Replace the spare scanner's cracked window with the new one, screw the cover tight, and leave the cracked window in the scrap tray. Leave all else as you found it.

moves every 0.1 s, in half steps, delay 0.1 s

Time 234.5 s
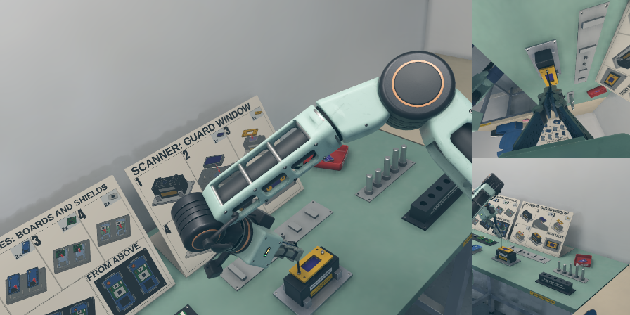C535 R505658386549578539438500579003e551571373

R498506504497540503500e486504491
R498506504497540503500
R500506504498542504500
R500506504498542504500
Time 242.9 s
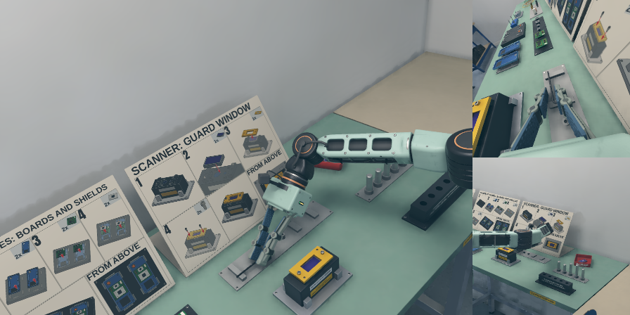C535 R486690414446562444437514576018e595629406

R501462498500502500540e516500499
R510452493503512499540
R521444483506522496540
R536428470511532494500
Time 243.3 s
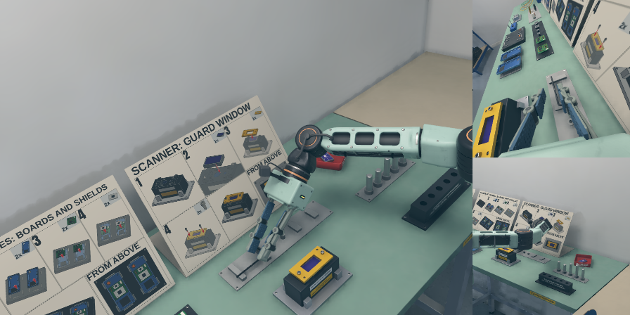C535 R487682413443564448442513580037e600628405

R545420459511538494500
R551416453511542496500
R553418452512544499500
R554424450512542499500
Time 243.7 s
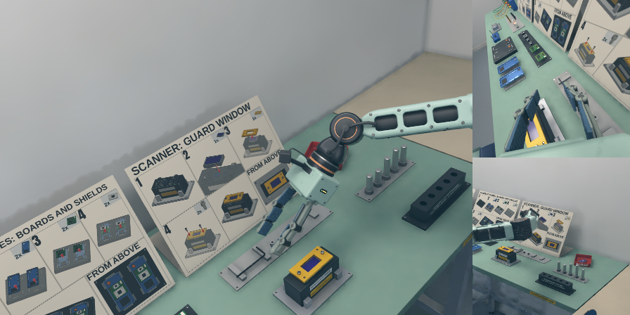C535 R497664404434570473469507595061e623605399

R552434449507538499500e558360403
R540462461504528500500e533396418
R525490474502516501500e515440448
R511500490500506500500e506476478
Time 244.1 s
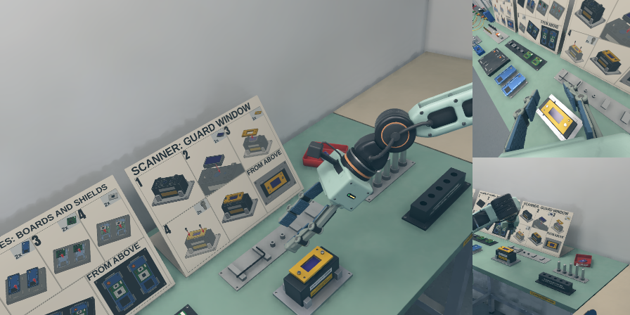C535 R507653395430571496494500600061e636576380

Re503498497
hold
hold
R498500499500500500500
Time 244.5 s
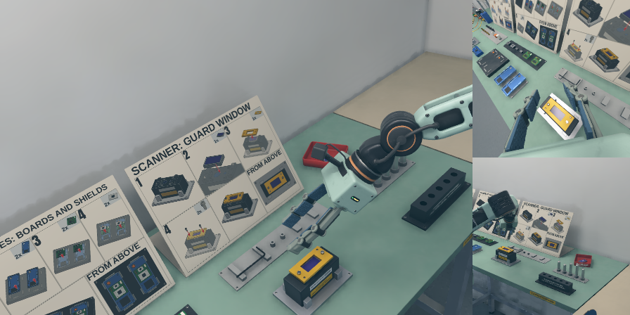C535 R508653395429571497496500600061e637573377

hold
hold
hold
hold
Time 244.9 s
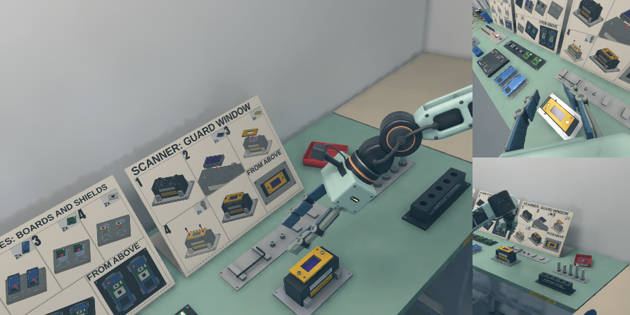C535 R507653395429571497496500600061e637572377

hold
hold
hold
hold
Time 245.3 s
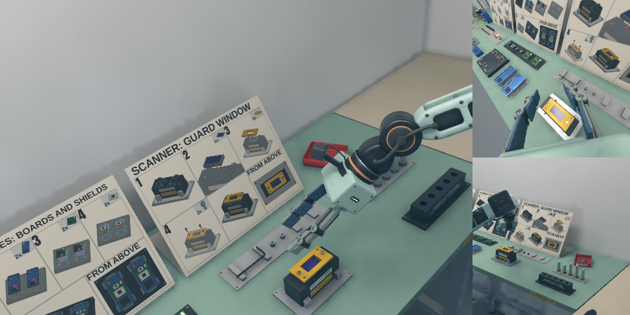C535 R507653395429571497496500600061e637572377

hold
hold
hold
hold
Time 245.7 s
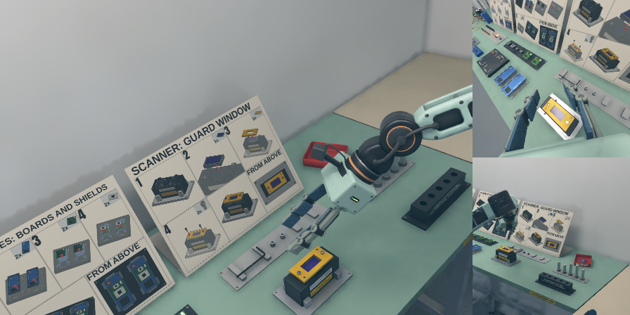C535 R507653395429571497496500600061e637572377

done
